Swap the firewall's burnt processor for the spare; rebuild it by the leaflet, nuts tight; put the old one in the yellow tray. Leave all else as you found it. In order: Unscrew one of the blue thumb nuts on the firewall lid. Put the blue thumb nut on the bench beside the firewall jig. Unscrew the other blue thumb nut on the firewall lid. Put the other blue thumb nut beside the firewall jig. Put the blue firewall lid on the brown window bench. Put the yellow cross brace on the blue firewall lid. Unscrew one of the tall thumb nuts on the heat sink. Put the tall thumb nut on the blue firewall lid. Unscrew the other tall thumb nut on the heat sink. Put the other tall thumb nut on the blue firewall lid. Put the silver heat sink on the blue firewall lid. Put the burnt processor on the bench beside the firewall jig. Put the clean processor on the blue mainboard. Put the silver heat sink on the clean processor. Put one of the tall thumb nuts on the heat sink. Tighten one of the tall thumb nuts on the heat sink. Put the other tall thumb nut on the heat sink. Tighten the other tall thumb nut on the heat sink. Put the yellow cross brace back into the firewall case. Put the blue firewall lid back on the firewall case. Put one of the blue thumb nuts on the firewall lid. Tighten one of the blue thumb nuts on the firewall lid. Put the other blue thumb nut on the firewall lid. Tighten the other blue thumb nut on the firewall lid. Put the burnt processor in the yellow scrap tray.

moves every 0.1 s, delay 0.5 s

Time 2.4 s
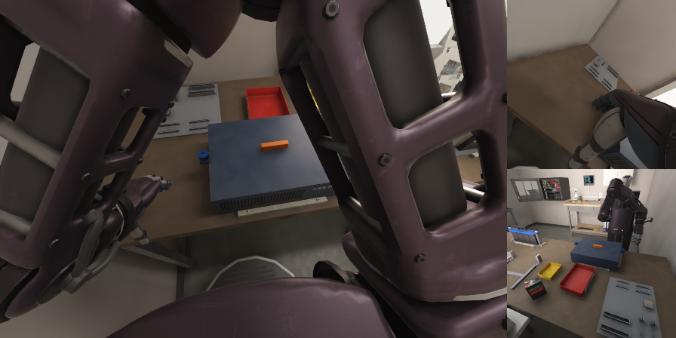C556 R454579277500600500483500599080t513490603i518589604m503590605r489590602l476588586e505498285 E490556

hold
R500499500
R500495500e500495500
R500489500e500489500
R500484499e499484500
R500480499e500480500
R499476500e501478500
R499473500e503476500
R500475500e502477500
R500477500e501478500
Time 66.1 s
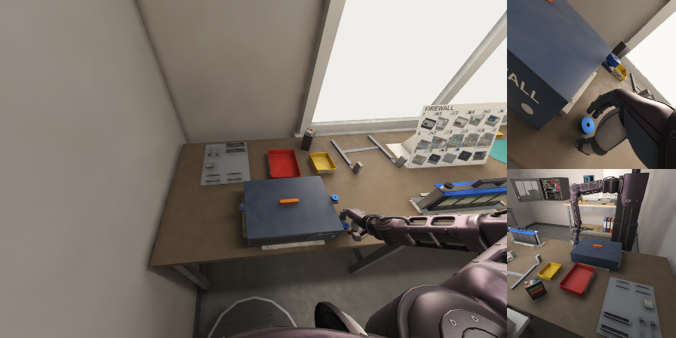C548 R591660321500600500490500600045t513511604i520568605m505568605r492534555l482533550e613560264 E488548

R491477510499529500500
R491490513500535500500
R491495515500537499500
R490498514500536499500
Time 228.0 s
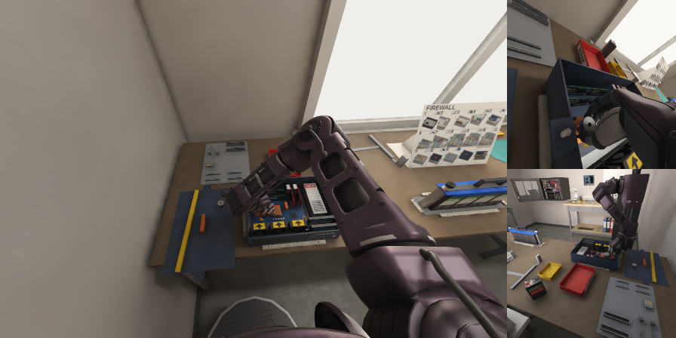C548 R505651333500600500554500584018t514524604i520555605m505555605r492534552l483533548e539557319 E488548

R500500499501451501500e545510481
R500499500500451500500t500515495r499501498l500501499e532504485
R499499500500465501500
R499499500501485501500
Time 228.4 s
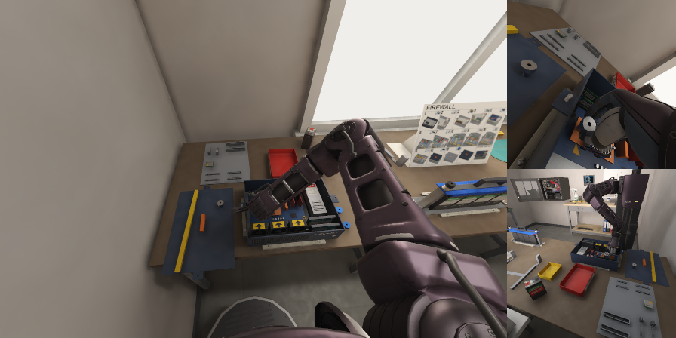C548 R505650332501600499487501599018t514524604i520555605m506555605r492534550l482533546e562563315 E488548

hold
R499499500500500500500t499515496r500501499l500501499
hold
hold
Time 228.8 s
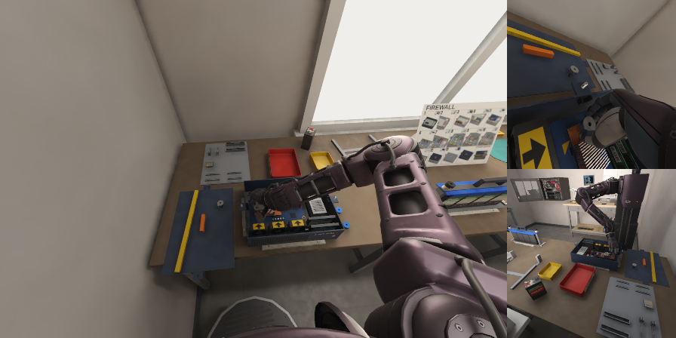C548 R505651333501600500426501568018t513524604i520555605m506555605r492534548l482534544e575565309 E488548

Rt500514496i499494498m500494498r500501500
R499499500500504500500t500506498i500497499m500497499
R499500499500520500500t500499500i500501500m500501500r500499500
R499500499500538500500t500498500i500503500m500503500r500499500e498524496
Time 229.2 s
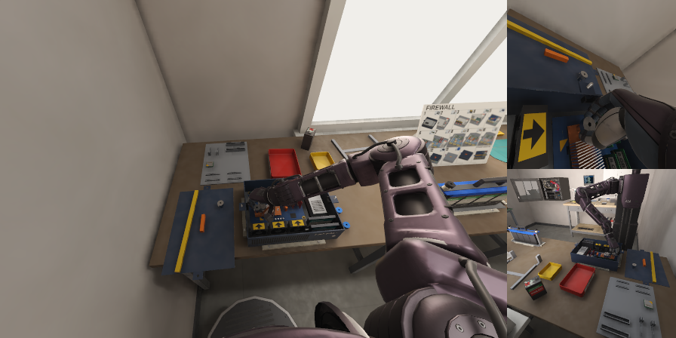C548 R505651333500600500422500563018t513524604i520555605m506555605r491535547l482535543e575565309 E488548

R500500499500547500500t501497500i500505500m500504500
R499499499500548500500
R499500499500546500500t500497500i500501500m500501500r500500501l500500501e475520505
R498501498500544499500r500498502l500499503e463503514
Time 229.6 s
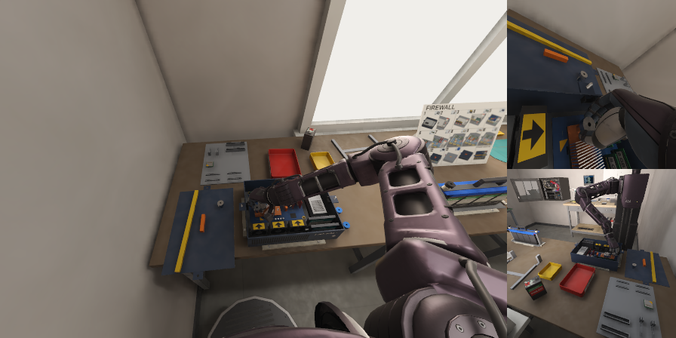C548 R505651333500600500426500567019t513523605i520554605m506555605r492536547l482535543e576567309 E488548

R497501498500544499500i500500501r500499505l500499502e440469527
R499500500500547499500i500501500l501499504e427453527
R502498502501550498500e430457517
R501497501500549498500r500500502l501499503e446474506
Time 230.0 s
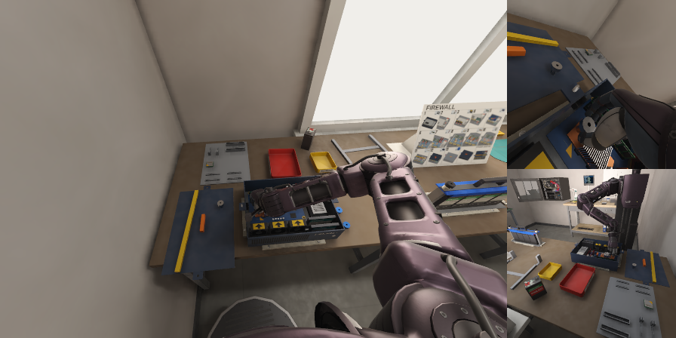C548 R505650333499600499482501598027t513520605i520559605m506559605r492535547l482535543e569577309 E488548

R501497499500535499500r500500502l500499502e465488501
R500499499500516499500
Rr500500502l500500501
Rt500501500
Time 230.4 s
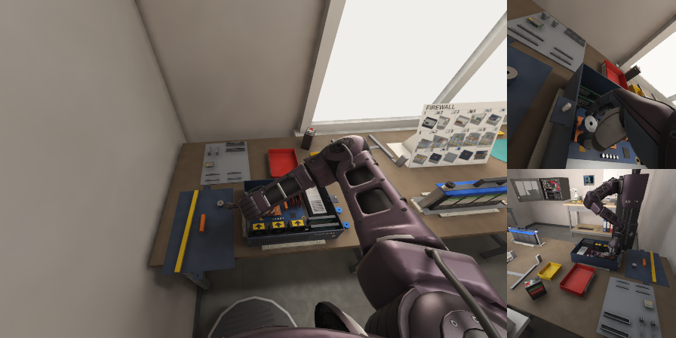C548 R505651332499600500546501589028t513518605i520559605m506560605r492533552l482534547e544564318 E488548

Rt500503500i500499500m499498500
R499499499t500506500i500496500m499495500
hold
Rt499505500i500496500m500495500
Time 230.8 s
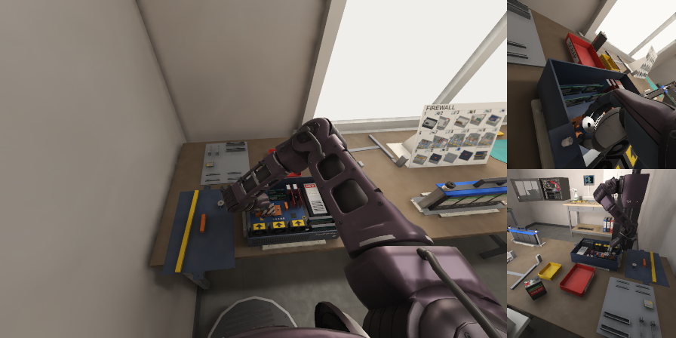C548 R505651333500600500578500563028t513518605i520560605m506559605r492533554l482533549e535561318 E488548

R500499499500499500500t499500500i500496501m501500500
Ri500496500
R499500499500499500500t500506499i499499500m500497499
R499500499500486500500t501513497i499498499m499494499r500501498l500500499
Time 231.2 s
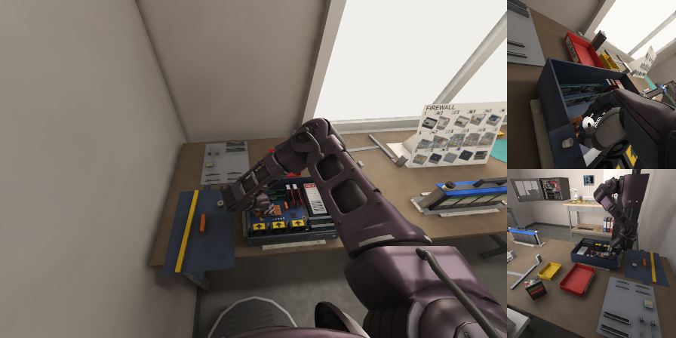C548 R505651333500600500578500563022t513522605i520557605m505556605r492533555l482533550e535561318 E488548

R499500499500467500500r500500497l501500498e508489501
R500499499500455500500t500512496i499496498m500495498e521490501
R500500499500451500500t500513496i499495498m500494497r500500498l501500498e539502499
R500500499500451501500t499514496m500493497r500500498l500500498e554512495
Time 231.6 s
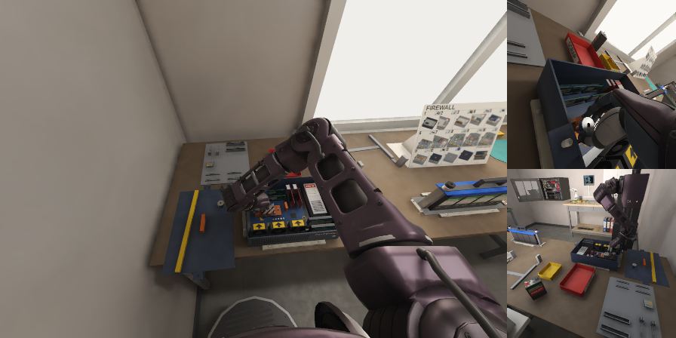C548 R505650333500600500577500564021t513521605i521554606m506556605r492533555l482533550e535561318 E488548

R500499499500452501500t499515495i499494498m500492497r500500498l500500498e562517489
R500499499500451501500r500500498l500500498e561516484
R500499499500451500500r500500498e553514481
R500499499500451500500r500500498l500501498e544511481
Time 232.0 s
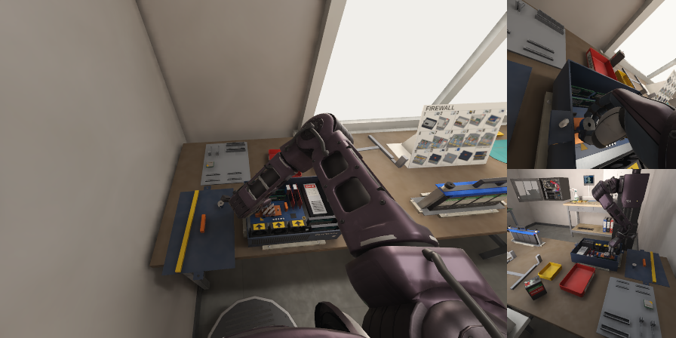C548 R505651333501600500538500592018t514524605i520555605m505555606r492533553l483533548e544559319 E488548

R500499500500452501500r500501498e532504485
R500499500501466501500
R499499500501485501500
R499499500t497513496r499501499l500501499
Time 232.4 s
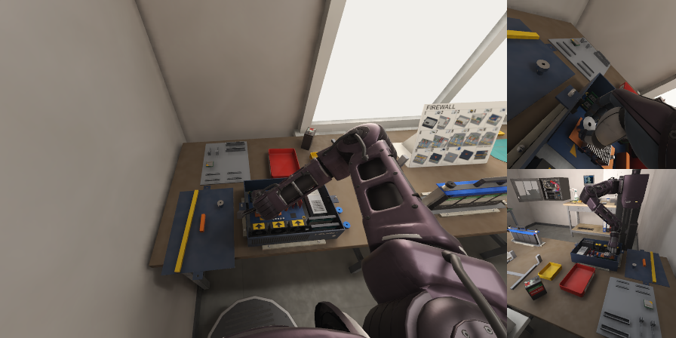C548 R505651332500600499469501595017t514525604i520555605m505555605r492533550l482533545e567564313 E488548

Rt497510497i500496499m500494498
Rt497509497m500495498
Rt499504499i500498500m500498499
R499499500500501500500t501500500i499501500m500501500r501499501l500499501
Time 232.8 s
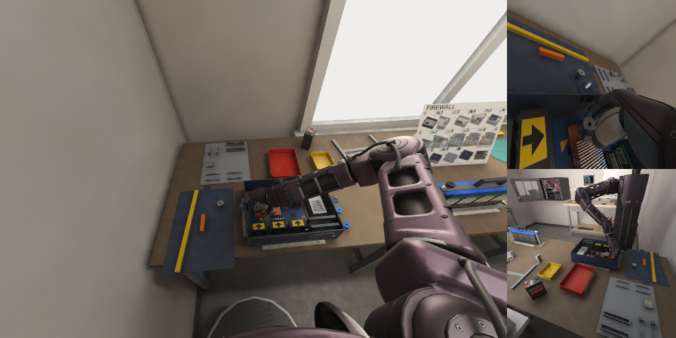C548 R505650333500600501423500563017t514525604i520555605m505555605r492534548l482534544e575564309 E488548

R499499500499514500500t501498500i499503500m500502500
R499500499499533500500t500497500i500504500m500504500
R499500499500545500500i500503500m500503500e493528497
R499499499501549500500t500498500i500501500
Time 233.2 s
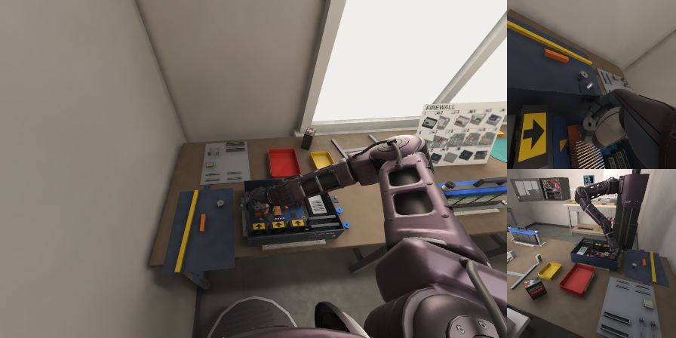C548 R505650333500600500422500563018t513524604i520555605m505555605r491535547l482535543e575564309 E488548

R499499499501548500500r500500502l501499502e477523504
R499500498500546500500t499499500e467509511
R497501498499546499500r499500504l500500504e444476525
R498500499500547499500i500501500r499499503l500500503e428455528
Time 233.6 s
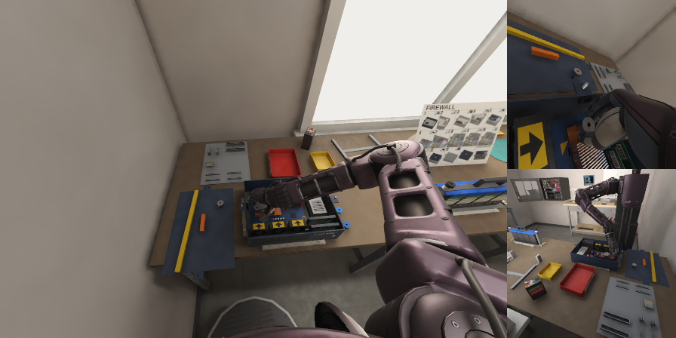C548 R505650333500600499445501583025t514521605i520558605m505558605r492534548l482534544e574572308 E488548

R500498501501549498500r500500502e428456519
R501498501501550498500r500500502l500500501e441471508
R501498500500539499500l500500502e461485502
R500499500500520499500r500500502
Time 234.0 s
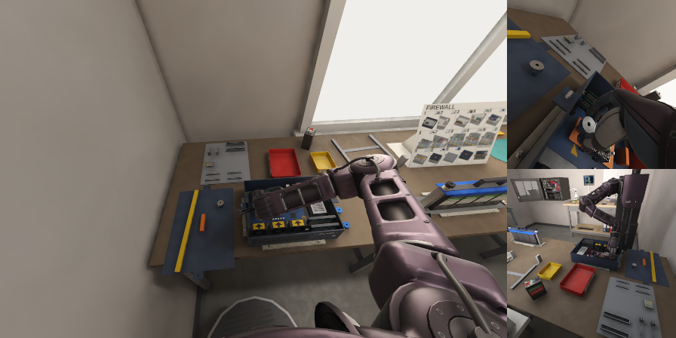C548 R505650332499600499510501599027t513519605i520559605m505559605r492534550l482533546e560573314 E488548

hold
R500499499500500500500
hold
hold
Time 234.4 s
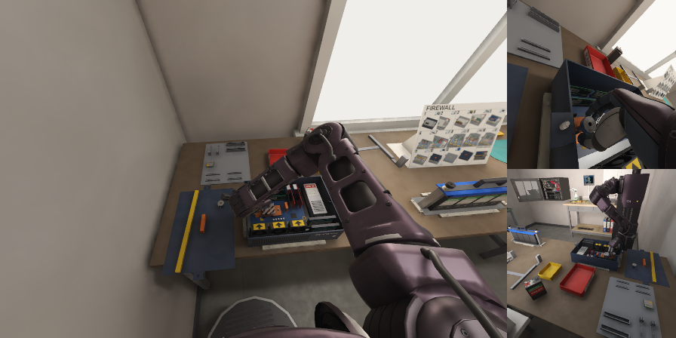C548 R505651333500600500571500571028t513519605i520560605m505560605r492533554l482533549e537561318 E488548

R499500499t500505500i500496500m500495500
hold
Rt500505500i500496500m500495500
Rt500499500i500496501m500495500
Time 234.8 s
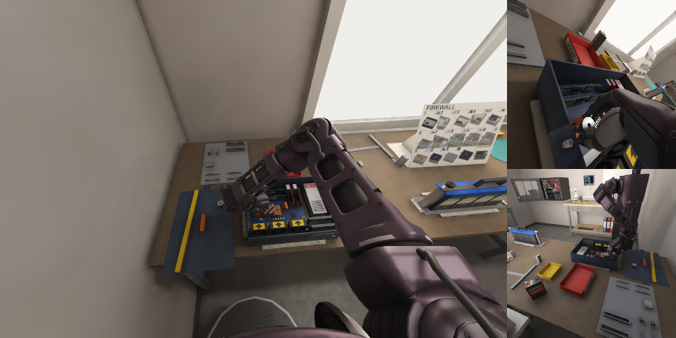C548 R505650333500600500578500563028t513519605i520560605m505560605r492533555l482533550e535561318 E488548

R499500499500499500500t500501499i500501500m500499499
R499500499500496500500t500508498i500498499m500497498l500500499
R499500499500480500500t501514496i499496498m500495497r500500498l501500498
R499499499500462500500t501514497i499495499m500494498e509487501
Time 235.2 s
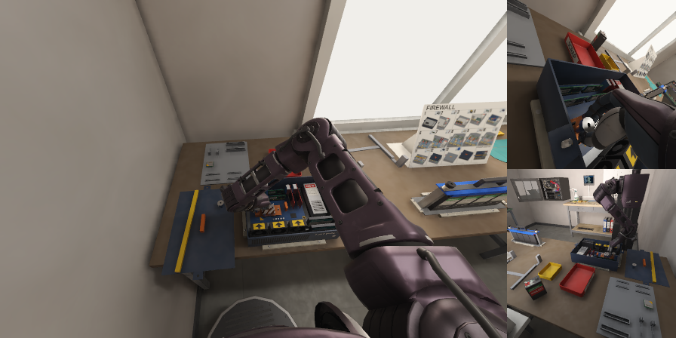C548 R505650333500600500577500563021t513522605i520556606m505555606r492533555l482533550e535561318 E488548

R500499499500453500500r500500497l501500498e525493500
R500499499500452500500i500495499m500493498l500500498e545505498
R500500499500452500500t499514496i500494498m500492497r500500498l500500498e559516493
R500500499500452501500r500500498l500500498e560516488
R500499499500451501500r500500498e558514483
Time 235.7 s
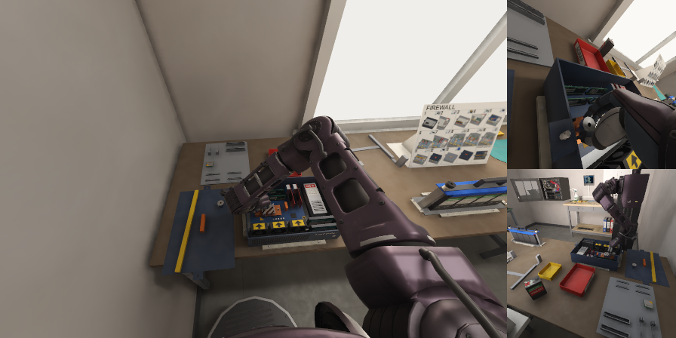C548 R505651333500600500556500583019t513524604i519555605m505555605r492533554l482533548e538558319 E488548

R499499499500451500500r500500498l500501498e552515480
R500500500500451500500e542511481
R500499500500455501500e526500488
R500499500501471501500i499495499r500501499l500501499
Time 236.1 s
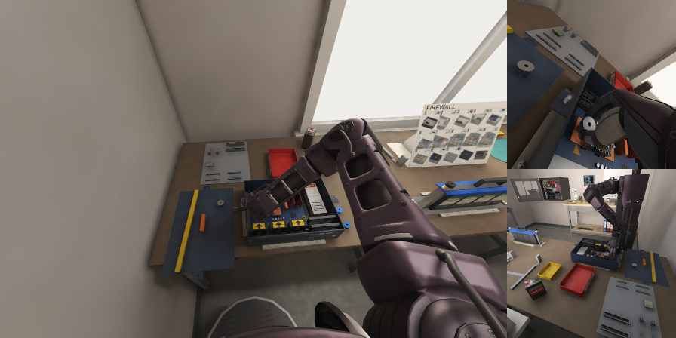C548 R505650333500600499490501600018t514524604i520555605m505555605r492533551l482533546e558562316 E488548

hold
R499499500500498500500t498511497i499496499m500493498l500501499
Rt498509497i499497499m500494498r499501499
hold
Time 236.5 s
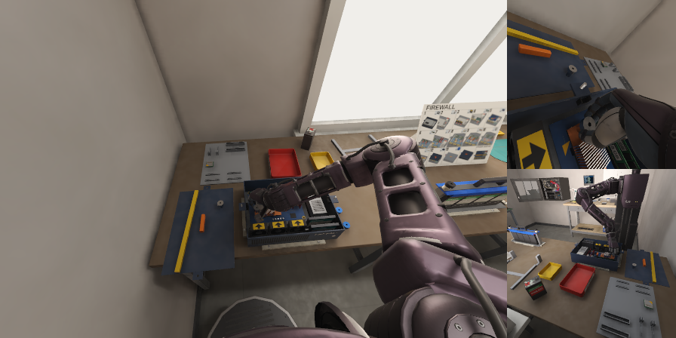C548 R505650333501600500429501570018t514525604i520555605m505555605r492533549l482534544e574565310 E488548

Rt498507498i500498499m500496498
Rt499503500i500499500m500499500r501500500
R499499499500504500500t500499500i500501500m500501500
R499500499500520500500t500497500i500503500m500503500
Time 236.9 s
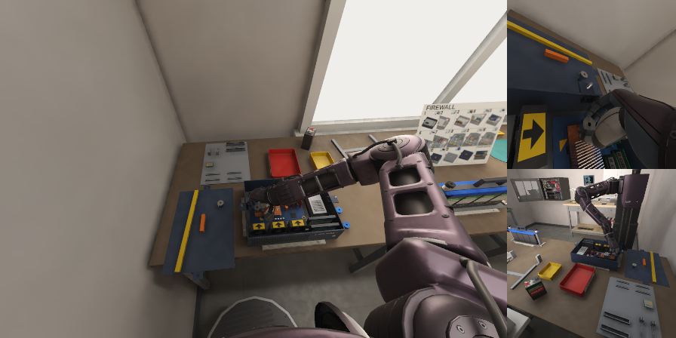C548 R505650333500600500422500562018t514524604i520555605m505555605r491535548l482535543e575564310 E488548

R499500499500538500500t500497500i500504500m500504500e500525495
R500500499500547500500i500502500
R499499499501549500500t500498500i500501500r499499502l500499502e482525502
R499500499501548500500t499499500r499499503l500499503e474520506
R497500498500545500500l501498503e461501515
R497501498499546500500r500500505l500499504e438468527
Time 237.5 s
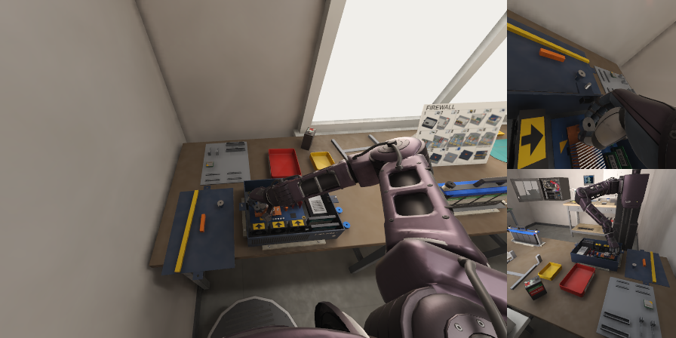C548 R505650333500600500435500576023t514521605i520557605m505557605r492535548l482535543e575570308 E488548

R499499500500547499500i500501501e426451527
R502498502501549498500l500500503e430458516
R502498501501549498500r500500502e445477505
R500498500500535499500e468488501
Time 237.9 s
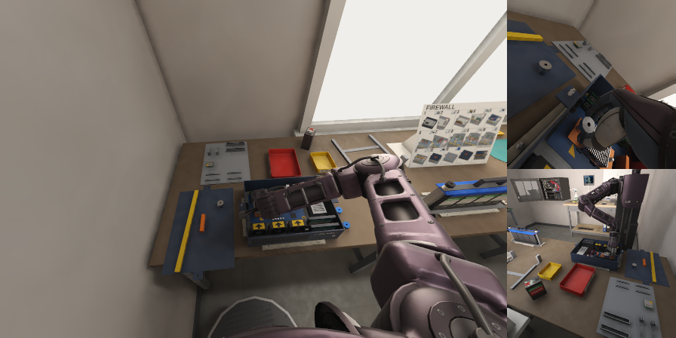C548 R505650333499600500499500600027t513519605i520559605m505560606r492534550l482534545e565576311 E488548

R500498499500515499500
R500499499
hold
Rt500505500i500494500m501496500
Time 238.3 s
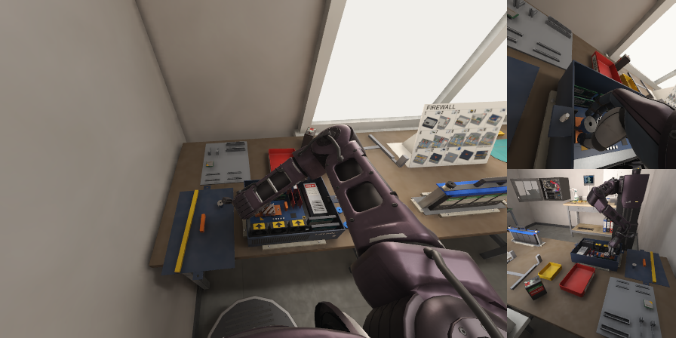C548 R505650333499600500562501579028t513519605i520560606m505560606r492534554l482533549e539561318 E488548

Rt500506500i500493500m501494500
Rt500506500i500493500m500494500
Rt500500499i500498499m500494499
Rt500506498i499495498m500497498
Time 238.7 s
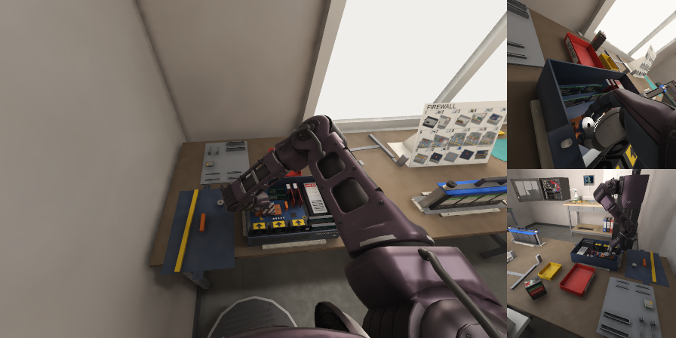C548 R505649333500600500578500563028t513519605i520560606m505560606r492534555l482533550e535559318 E488548

R499500499500499500500t501512497i499492498m500495498r500500498l500500498
R499500499500498500500t501514497l501500498
R499499499500484500500t501512497r500500497
R500499499500465500500t501512497m499495498l501500498
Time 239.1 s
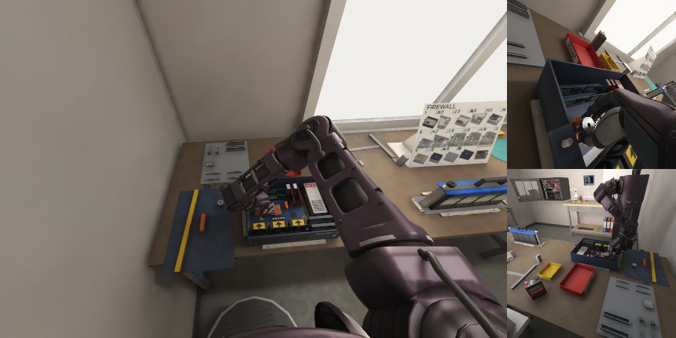C548 R505649333500600500577500563020t513522605i521555606m506555606r492534555l482533550e535559318 E488548

R500500499500454500500r500500498e524490501
R500500499499452500500t500513496m500494497r500500498l500500498e541503498
R500500499500451500500t500515495i498492497m500494497r500500498l500500498e556512494
R500500499500451501500t500515495m500493497r500500498e561518488
R500500498500452501500r500500498l500500498e558516484
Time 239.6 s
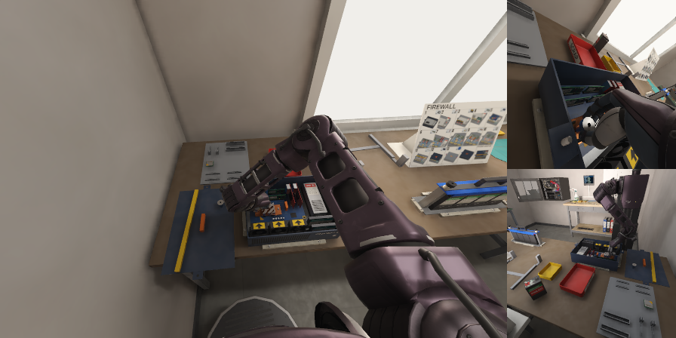C548 R505649333500600500566500575018t513523605i521553606m505555606r492534553l483533548e538558319 E488548

R500499499500451500500r500501498l500501498e553513481
R500499499500451500500e544510481
R500499499500452501500e530502486
R500499500501467501500
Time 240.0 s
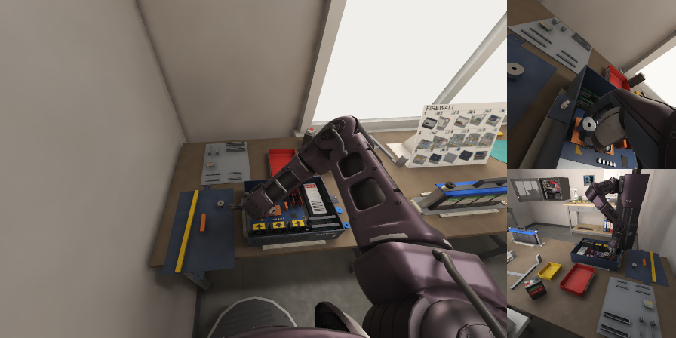C548 R505651333500600499502501600017t514524604i521553606m505555605r492533550l482533545e557562316 E488548

R500499500501486501500t499514496i498491497r499501499l500501499
hold
hold
Rt499512497i499492498m500494498
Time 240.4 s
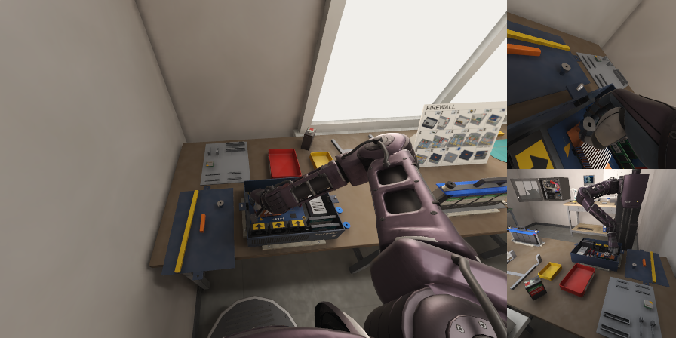C548 R505650333501600499437501578017t514524604i520554606m505555605r492534548l482534543e574565310 E488548

R500499500500503500500t500505499i500497499m500497499
R499500499500520500500t500499500i500501500m500501500
R499500499500538500500t500497500i500503500m500503500
R500499499500547500500t500497500i499504500m500504500e491527498
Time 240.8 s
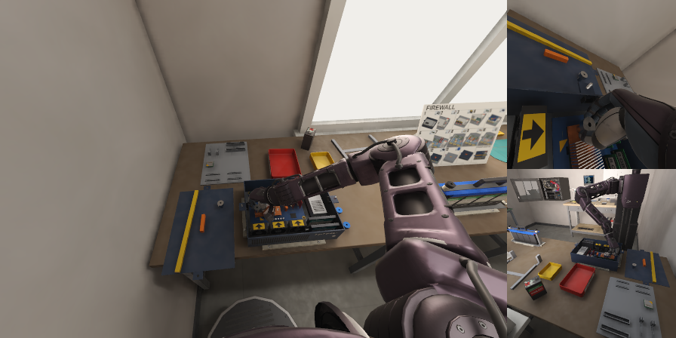C548 R505650333500600500422500563018t514524604i520554605m505555605r491535547l482535542e575564309 E488548

R499499499500548500500m500503500
R498500499500547500500i500503500r500500501l500499501e473520506
R498501498500545499500t500499500i500502500r500500503e460500516
R497501498499546499500r500499503l500498504e437467528
